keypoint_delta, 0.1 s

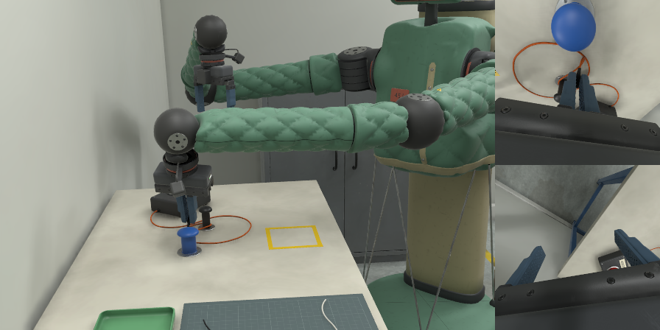R -101 290 1512, 0 100 0, 73 0 -69, 110. L -143 436 1098, 1 96 29, -98 -6 21, 7. Camera 486, -1 29 96, 100 4 0

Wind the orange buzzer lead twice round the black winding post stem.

R501500500499499500499500500 L479499532502501495488501498
